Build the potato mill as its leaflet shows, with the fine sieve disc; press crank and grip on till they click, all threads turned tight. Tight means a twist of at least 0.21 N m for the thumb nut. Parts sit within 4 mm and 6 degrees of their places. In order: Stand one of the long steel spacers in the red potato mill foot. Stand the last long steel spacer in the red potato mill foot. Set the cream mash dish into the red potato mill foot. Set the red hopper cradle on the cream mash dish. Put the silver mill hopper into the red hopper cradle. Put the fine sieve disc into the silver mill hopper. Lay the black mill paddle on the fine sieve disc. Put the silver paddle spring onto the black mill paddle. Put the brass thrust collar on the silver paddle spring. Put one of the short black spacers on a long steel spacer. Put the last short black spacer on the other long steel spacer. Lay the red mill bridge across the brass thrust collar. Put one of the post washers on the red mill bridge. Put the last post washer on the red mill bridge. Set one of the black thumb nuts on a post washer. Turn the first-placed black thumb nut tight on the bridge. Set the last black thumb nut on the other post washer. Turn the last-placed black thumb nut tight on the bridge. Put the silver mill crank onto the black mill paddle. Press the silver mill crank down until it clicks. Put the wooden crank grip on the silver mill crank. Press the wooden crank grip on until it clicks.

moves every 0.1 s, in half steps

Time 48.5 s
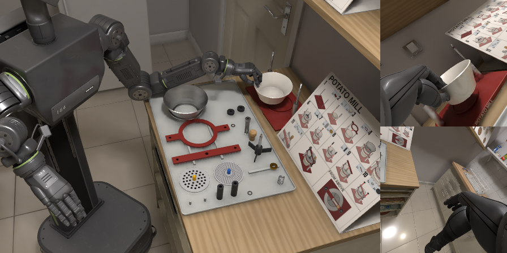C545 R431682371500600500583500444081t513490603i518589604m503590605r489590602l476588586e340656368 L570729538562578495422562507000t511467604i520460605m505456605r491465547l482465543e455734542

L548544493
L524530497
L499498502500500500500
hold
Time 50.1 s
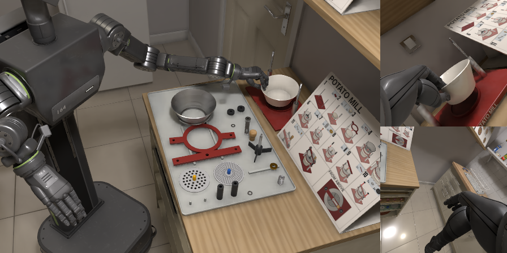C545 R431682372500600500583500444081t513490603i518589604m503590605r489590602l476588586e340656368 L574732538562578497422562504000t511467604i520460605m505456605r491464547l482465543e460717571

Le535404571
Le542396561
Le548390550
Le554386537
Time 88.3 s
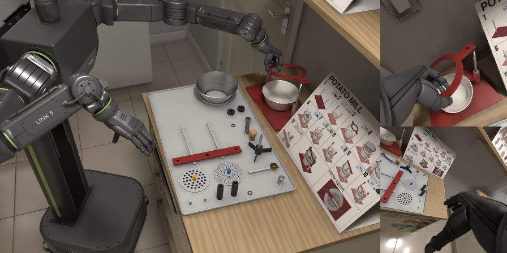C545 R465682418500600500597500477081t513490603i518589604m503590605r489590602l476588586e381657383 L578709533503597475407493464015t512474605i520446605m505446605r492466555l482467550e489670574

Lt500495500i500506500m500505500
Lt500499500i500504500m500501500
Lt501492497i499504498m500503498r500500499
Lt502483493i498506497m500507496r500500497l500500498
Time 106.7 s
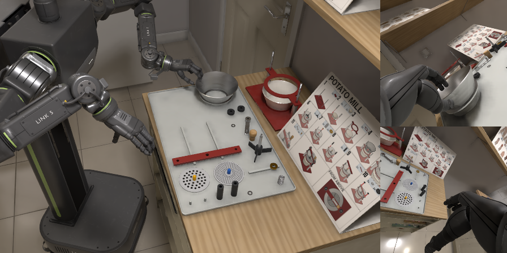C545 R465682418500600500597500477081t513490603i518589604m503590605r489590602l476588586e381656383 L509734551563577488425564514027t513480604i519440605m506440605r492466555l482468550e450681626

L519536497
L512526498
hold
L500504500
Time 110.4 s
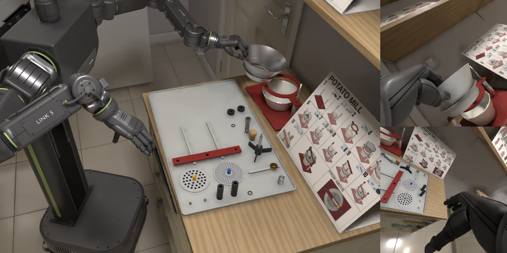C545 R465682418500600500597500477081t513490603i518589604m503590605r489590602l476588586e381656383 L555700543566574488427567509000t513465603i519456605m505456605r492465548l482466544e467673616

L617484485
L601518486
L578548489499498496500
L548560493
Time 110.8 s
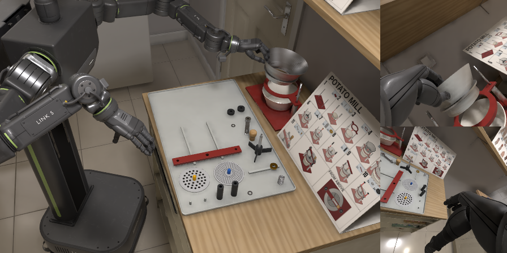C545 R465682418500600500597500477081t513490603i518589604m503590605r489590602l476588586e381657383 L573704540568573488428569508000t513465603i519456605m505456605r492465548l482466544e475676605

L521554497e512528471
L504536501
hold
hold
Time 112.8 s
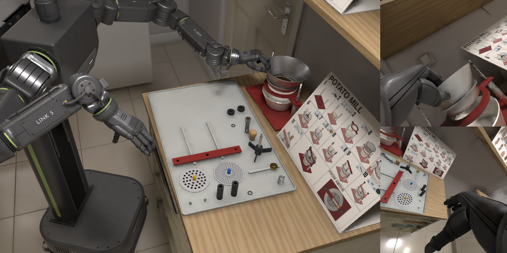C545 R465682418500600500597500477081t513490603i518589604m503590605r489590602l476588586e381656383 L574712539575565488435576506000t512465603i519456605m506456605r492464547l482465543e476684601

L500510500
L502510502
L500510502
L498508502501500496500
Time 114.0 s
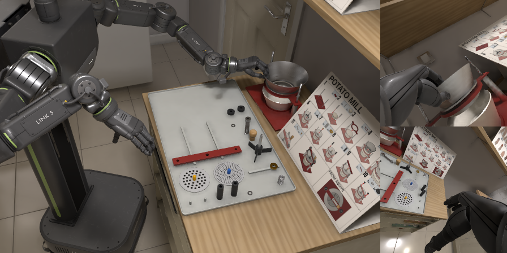C545 R465682418500600500597500477081t513490603i518589604m503590605r489590602l476588586e381656383 L574719540579560487440580505000t512465603i519456605m506456605r492464547l482465543e475690599

L498508502500500498500
Lm498520486
hold
hold
Lt504476488i497514493m499515491
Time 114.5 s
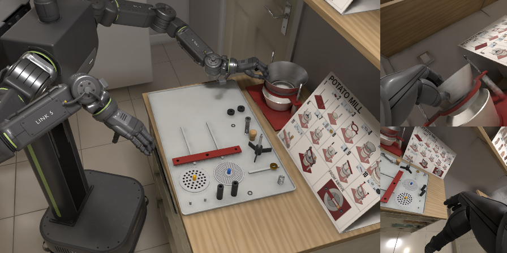C545 R465682418500600500597500477081t513490603i518589604m503590605r489590602l476588586e381656383 L574720540579560487440580505000t512465603i519456605m505455605r492464547l482465543e474691598

L498496502t501493498i499504499m500505498
Lt500501500i500499500m500499500
L496494501t500501500i500499500
L486482502500500500500t500501499i500498499m500498499e501486510
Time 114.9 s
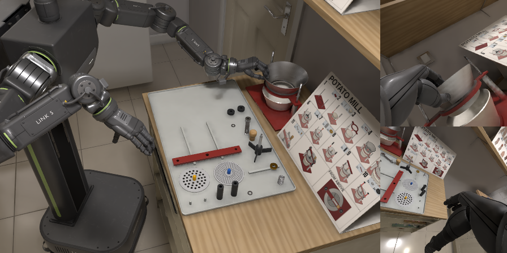C545 R465682418500600500597500477081t513490603i518589604m503590605r489590602l476588586e381656383 L573720540579560487440580505001t512467604i519454605m505453606r492464547l482465543e474691599

L473466502499500504500t500502499i500498499m500498499e497474524
L455454502502502514500t500506500i500494500m500494500r500500501l500500501e493458537
L439450499504502527500t501513501i500488501m500489500r500501503l500501503
L430458496507502535500m500490500
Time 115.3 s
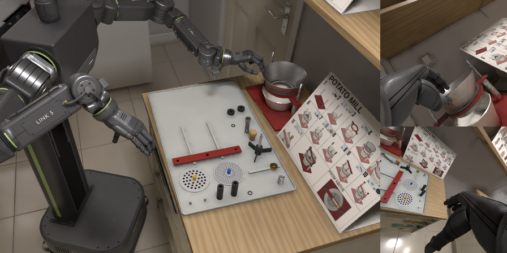C545 R465682418500600500597500477081t513490603i518589604m503590605r489590602l476588586e381656383 L565712540572568488432573507018t512476604i519445605m505445605r492465549l482466545e473684605

L428466496508502542500i501493500m500493500r500501505l500501505
L432476494508504542500l500500503
L434484495508504544500
L434490495506504543500i500499500r500500502l500500501
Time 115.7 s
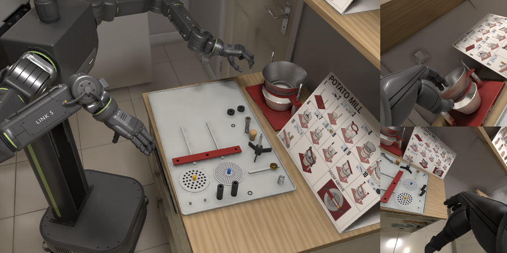C545 R465682418500600500597500477081t513490603i518589604m503590605r489590602l476588586e381656383 L553709539553585491416553511027t513481604i520441605m505441605r492466553l482466548e471676611

L434494493508504544500
L436500493508502542500r500500502l501501502
L436504493508502542500e504468503
L434512493508502544500
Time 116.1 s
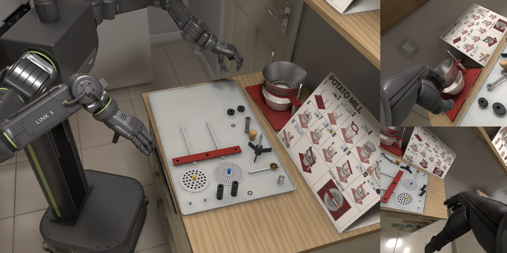C545 R465682418500600500597500477081t513490603i518589604m503590605r489590602l476588586e381656383 L540710538529595495406530515028t513481604i520440605m505441605r492466555l482467550e471670612

L434520493508504544500
L436532493506504541500
L442542494507502537500
L458546496504502527500
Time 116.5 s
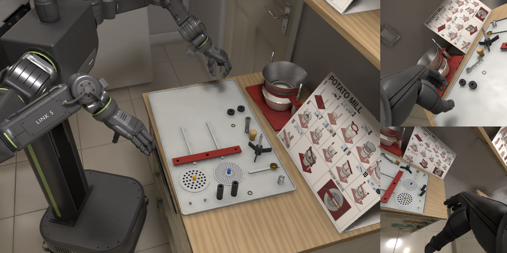C545 R465682418500600500597500477081t513490603i518589604m503590605r489590602l476588586e381657383 L529716537505600499402505517028t513481604i520440605m505441605r492466555l482467550e472668612

L476544497504500517500
L490528499501500508500
hold
L498502502
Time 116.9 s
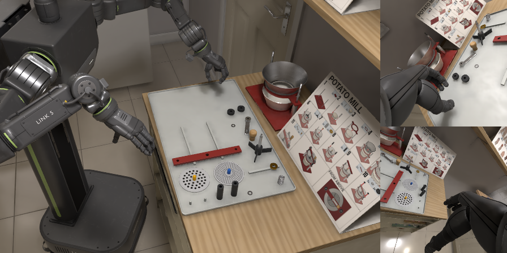C545 R465682418500600500597500477081t513490603i518589604m503590605r489590602l476588586e381657383 L527721537500600500402500517028t513481604i520440605m505441605r492466555l482467550e472670611

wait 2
R498498502
R498488502e502488500 L498488502e502486498
R498474502e502472500 L498472500e502472498
R498460500e502460500 L498460500e502460498
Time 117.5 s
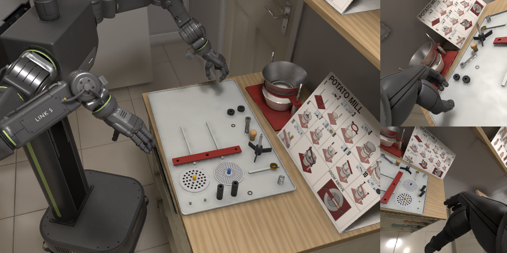C545 R465679418500600500597500477081t513490603i518589604m503590605r489590602l476588586e381655383 L527718537500600500402500517028t513481604i520440605m505441605r492466555l482467550e472668611

R498458502e502456500 L498458502e500458498
R498468502e502466500 L498470502e500468498
hold
hold
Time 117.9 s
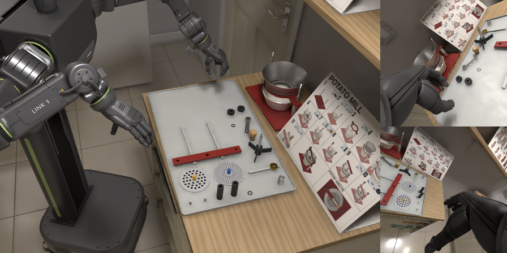C545 R465674418500600500597500477081t513490603i518589604m503590605r489590602l476588586e381649383 L527713537500600500402500517028t513481604i520440605m505441605r492466555l482467550e472662611

hold
hold
hold
B502498497
B507491485
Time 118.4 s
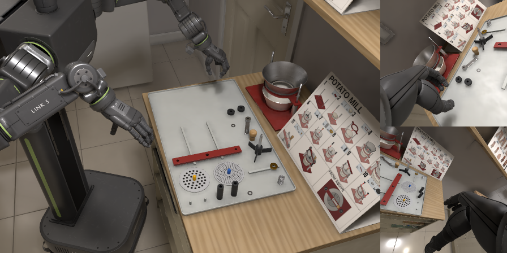C545 R464674418500600500597500476081t513490603i518589604m503590605r489590602l476588586e381649382 L527713535500600499402500518028t513481604i520440605m505441605r492466555l482467550e473662610

R498500498 B515480469
B522470453
B527462442
B529457436
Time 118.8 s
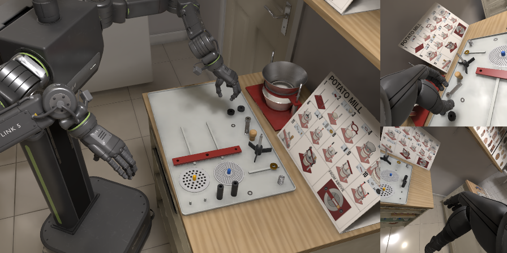C545 R456674390500600500592500462081t513490603i518589604m503590605r489590602l476588586e369649370 L535714497500600500406500533028t513481604i520440605m505441605r492466555l482467550e490662584

B530457435
B527461439
B523468449
B517476463
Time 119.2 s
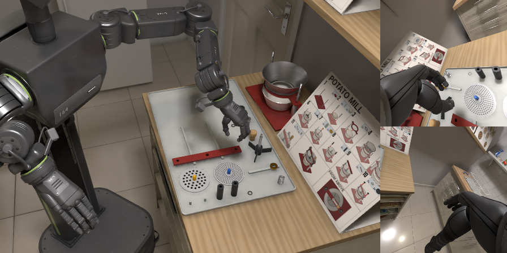C545 R439674360500600500585500447081t513490603i518589604m503590605r489590602l476588586e350649356 L536713452500600500413500549028t513481604i520440605m505441605r492466555l482467550e508662544

B509487480
hold
hold
hold
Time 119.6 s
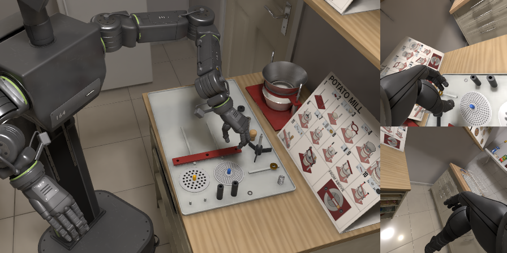C545 R437674359500600500584500445081t513490603i518589604m503590605r489590602l476588586e346649354 L536713449500600499414500550028t513481604i520440605m505441605r492466555l482467550e510662537

hold
hold
hold
hold
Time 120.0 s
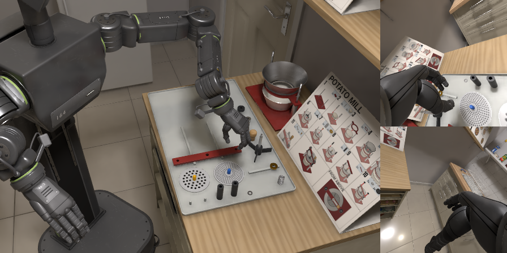C545 R437674358500600500583500445081t513490603i518589604m503590605r489590602l476588586e346649354 L536713448500600500414500550028t513481604i520440605m505441605r492466555l482467550e510662536

hold
hold
hold
hold
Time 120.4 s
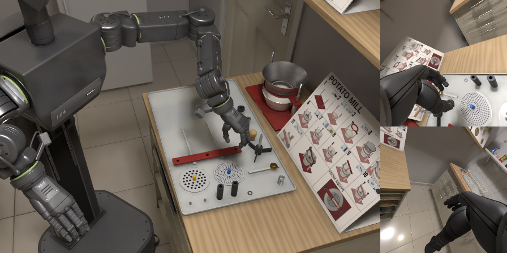C545 R437674358500600500584500445081t513490603i518589604m503590605r489590602l476588586e346649354 L536713448500600500414500550028t513481604i520440605m505441605r492466555l482467550e510662536

hold
E508500
E532500
E563500
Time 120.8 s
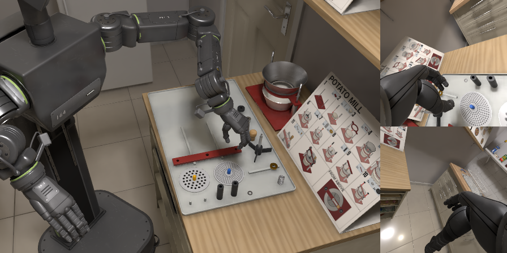C545 R437674358500600500584500445081t513490603i518589604m503590605r489590602l476588586e346649354 L536713448500600500414500550028t513481604i520440605m505441605r492466555l482467550e510662536

E587500
E593500
E576500
hold
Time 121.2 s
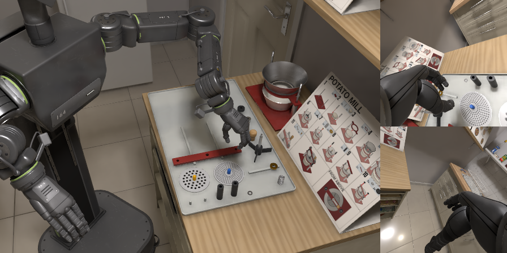C545 R437674358500600500584500445081t513490603i518589604m503590605r489590602l476588586e346649354 L536713448500600500414500550028t513481604i520440605m505441605r492466555l482467550e510662536

hold
hold
hold
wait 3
L498492501t500498500i500501500m500501500
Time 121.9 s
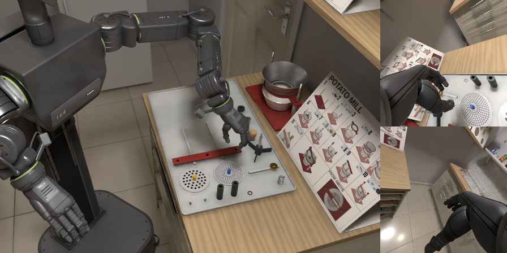C545 R437674358500600500584500445081t513490603i518589604m503590605r489590602l476588586e346649354 L536713448500600500414500550028t513481604i520440605m505441605r492466555l482467550e510662536

L497490503t501489498i499505499m500505499r500500499l500500499
L495508503t500495500i500502500m500502500r499500500l500499500
L495538505t500502500i500500501m500499500l500499500
L495570505i500498501r500500501l500500501
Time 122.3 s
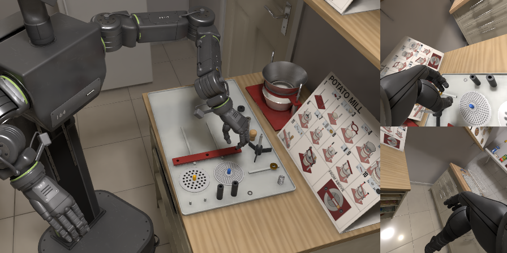C545 R437674358500600500584500445081t513490603i518589604m503590605r489590602l476588586e346649354 L535715448500600500414500550020t513476604i520443605m505443605r491466555l482467550e510663536

L495590505i500499500
L495596505
L495592503
L497572503e499526487
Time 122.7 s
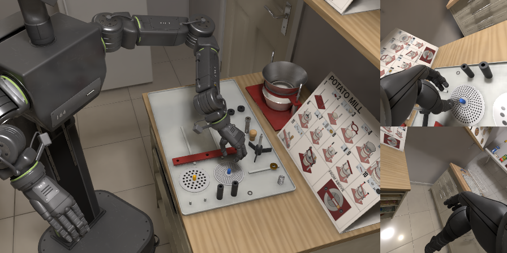C545 R437674358500600500584500445081t513490603i518589604m503590605r489590602l476588586e346649354 L535732449500600500414500550026t513480604i520442605m505441605r492466556l482467551e509670535

L497552503
L498528501
hold
hold
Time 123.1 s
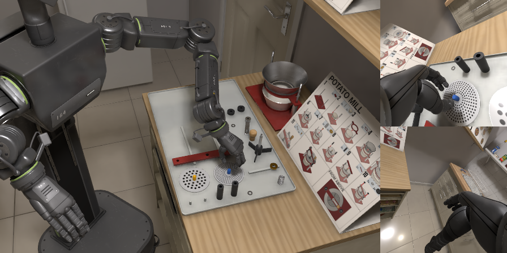C545 R437674358500600500584500445081t513490603i518589604m503590605r489590602l476588586e346649354 L535739449500600500414500550026t513480604i520442605m505441605r492466556l482467551e509672534

hold
L499512502
L499526502
L499536502
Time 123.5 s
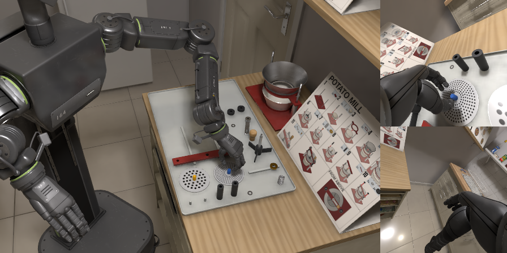C545 R437674358500600500584500445081t513490603i518589604m503590605r489590602l476588586e346649354 L535742449500600500414500550026t513480604i520442605m505441605r492466556l482467551e509673533

L499538502
L498532501
L498524501
L498514501
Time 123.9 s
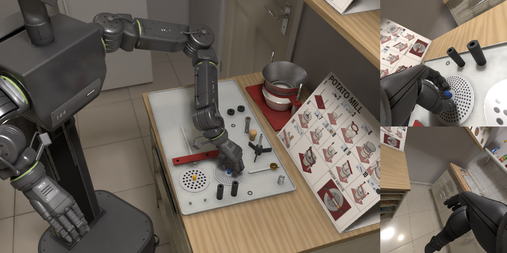C545 R437674358500600500584500445081t513490603i518589604m503590605r489590602l476588586e346649354 L534748449500600500414500550026t513480604i520442605m505441605r492466556l482467551e509676532

hold
L499500502
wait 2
Lt500496500i500504500m500504500
L499500502
Li500505500m500504500
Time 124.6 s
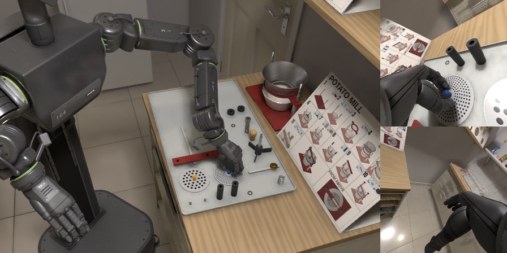C545 R437674358500600500584500445081t513490603i518589604m503590605r489590602l476588586e346649354 L535748449500600500414500550021t513478604i520444605m505444605r492466556l482467551e509677532

Lt500497500i500505500m500505500
L498500501502502501500t500497500i500505500
Li500505500m500505500
Lt500497500i500505500m500505500
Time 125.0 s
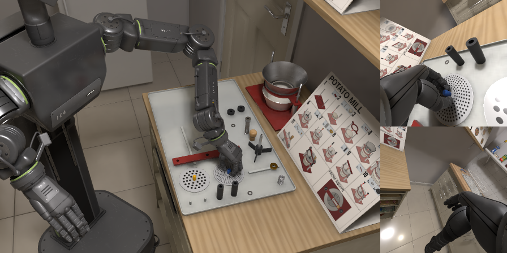C545 R437674358500600500584500445081t513490603i518589604m503590605r489590602l476588586e346649354 L534748449500600500414499551012t513474604i520450605m505449605r492466556l482467551e509677532

L499498502t499497500i500505500m500505500
Lt499497500i500505500m500505500
Li500505500m500505500
Li500502499m500501499
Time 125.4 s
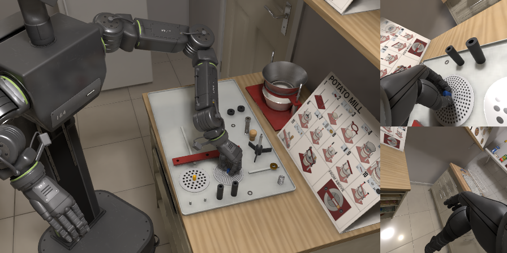C545 R437674358500600500584500445081t513490603i518589604m503590605r489590602l476588586e346649354 L535748449500600501414499551007t512473605i520454606m505454606r492466556l482467551e509677532

Lt501493498i499503498m500502498r500500499l500500499
Lt502488496i499504497m500503497r500500497l500500498
Lt502487496m500505498l501500498
Li498506498l501500498
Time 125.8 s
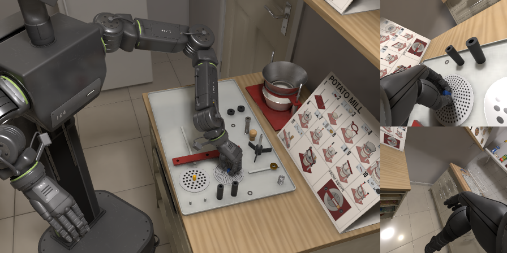C545 R437674358500600500584500445081t513490603i518589604m503590605r489590602l476588586e346649354 L535748449500600501414499551004t513471604i521455605m505453605r492466553l482467549e509677532

L498494501t501490497m499506498r500500498l501500498
L499476502m499506497r500500498
L503454505r500500498l500500498
L509424519499496498500
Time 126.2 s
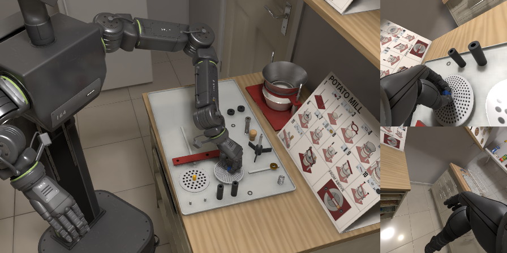C545 R437674358500600500584500445081t513490603i518589604m503590605r489590602l476588586e346649354 L535745449500600501414500551004t513471604i520455605m505454605r492466551l483467547e509675533

L518404534501494498500r500500498l500500498e498450539
L531396554500490500500e492440552
L540398567500488500500
L548408580500488500500r500499498l500499498
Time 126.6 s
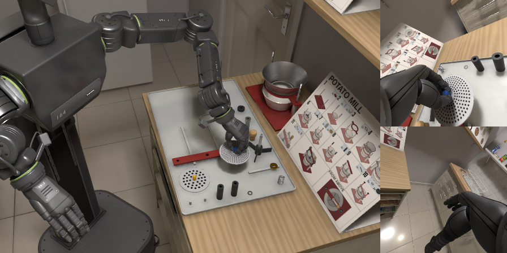C545 R437674358500600500584500445081t513490603i518589604m503590605r489590602l476588586e346649354 L539730456501600500412500547004t513471604i520455605m505454605r492466550l482467545e507666542

L553414587501486498500
L555422592501484498500
L557428595501484498500
L560436598501484498500t500489497i499506498r499499499l500499499
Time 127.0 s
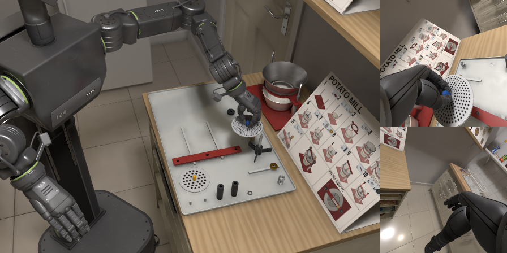C545 R437674358500600500584500445081t513490603i518589604m503590605r489590602l476588586e346649354 L550713473501600500408501538004t513471604i520455605m505454605r492465548l482466543e502660553

L561440600501482498500
L562448604500482500500
L564452605501482498500
L566460607501482498500
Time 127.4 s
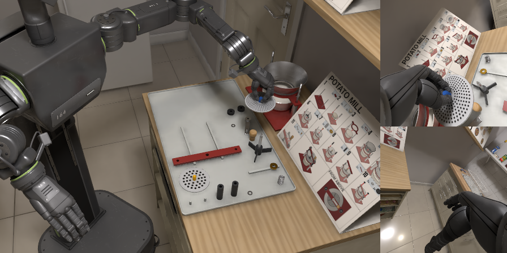C545 R437674358500600500584500445081t513490603i518589604m503590605r489590602l476588586e346649354 L562703492502600500404502528004t513471604i520455606m505454605r491464547l482465543e496657561

L566466607501482498500
L565476609502482499500
L567484610501482498500
L567498610501482496500
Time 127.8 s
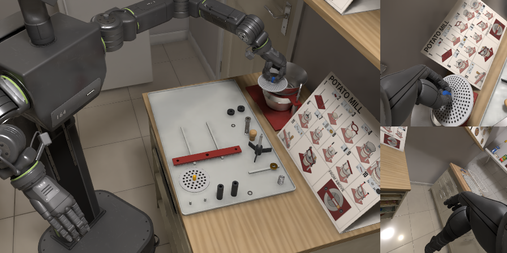C545 R437674358500600500584500445081t513490603i518589604m503590605r489590602l476588586e346649354 L575699511502600501401502517004t513471604i520455606m505454605r491464547l482465542e493656564

L565512609501484496500
L562534604503486497500
L557556595502486499500e516506486
L544580574501488498500e520510481
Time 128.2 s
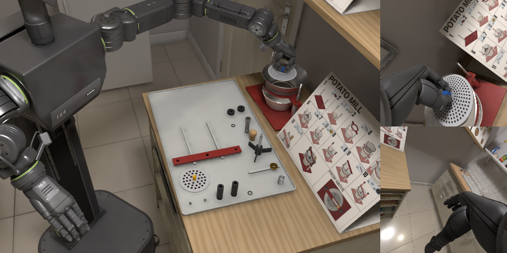C545 R437674358500600500584500445081t513490603i518589604m503590605r489590602l476588586e346649354 L587704530503600501400502508004t513471604i520455606m505454605r491464547l482465542e494657563

L533590553501490498500
L517584530
L506566514
L499538504501498498500
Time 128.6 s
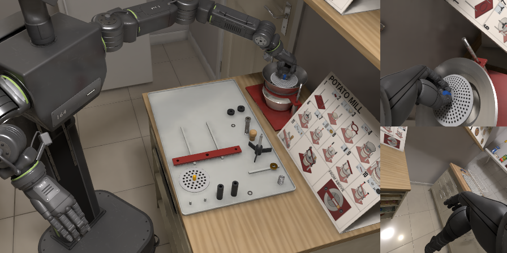C545 R437674358500600500584500445081t513490603i518589604m503590605r489590602l476588586e346649354 L592719537503600501400503503004t513471604i520455606m505454605r491464547l482465542e497660559

L498516499
hold
hold
hold
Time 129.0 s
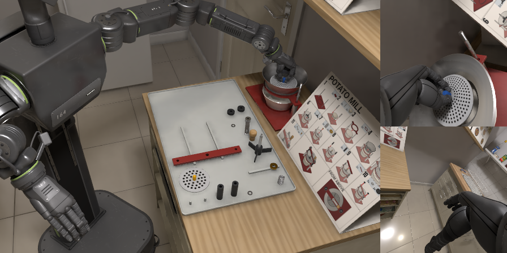C545 R437674358500600500584500445081t513490603i518589604m503590605r489590602l476588586e346649354 L592721537503600501400503502004t513471604i520455606m505454605r491464547l482465542e497660559

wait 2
L496496499
hold
L496496499
L496496499t499489496m500505498r500499500
hold
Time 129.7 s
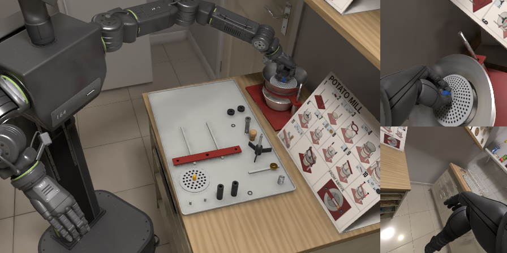C545 R437674358500600500584500445081t513490603i518589604m503590605r489590602l476588586e346649354 L592721537503600501400503502004t512471604i520455606m505454605r491464547l482465542e497660559

hold
hold
L496500499498500499500
L497502497496500501500
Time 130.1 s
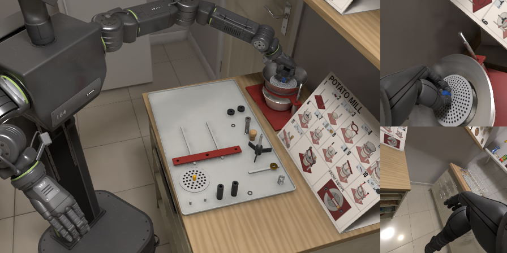C545 R437674358500600500584500445081t513490603i518589604m503590605r489590602l476588586e346649354 L592721537503600501400503502004t512471604i520455605m505453606r491464547l482465542e497660559

L497506497
L497508497
L496508499
L498508499t502490497m500506497
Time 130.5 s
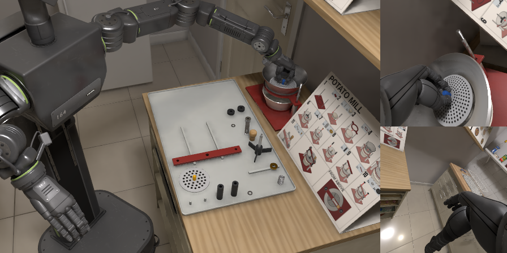C545 R437674358500600500584500445081t513490603i518589604m503590605r489590602l476588586e346649354 L592723537503600499400503502004t512471604i520455605m505453606r491464547l482465542e497661559

L498510499
L498510499
L498510499
L498508499
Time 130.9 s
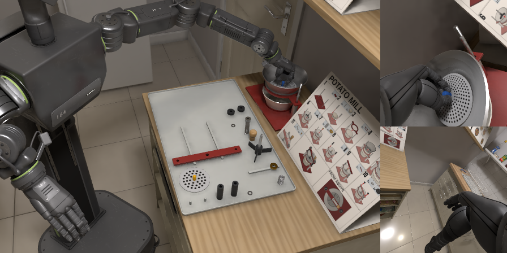C545 R437674358500600500584500445081t513490603i518589604m503590605r489590602l476588586e346649354 L592725536503600499400503502004t512471604i520455605m505453605r491464547l482465542e498661558

L498510499
L498510501
L496512501
L498494499
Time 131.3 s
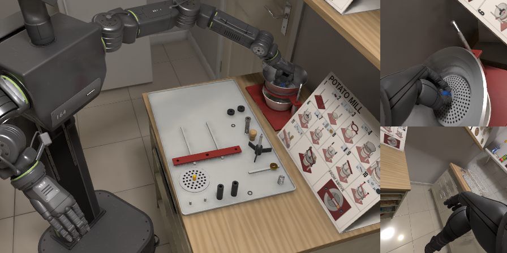C545 R437674358500600500584500445081t513490603i518589604m503590605r489590602l476588586e346649354 L592728537503600500400503502004t512471604i520456605m505454605r491464547l482465542e498662558

hold
hold
hold
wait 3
L496500501t502488496i499505498
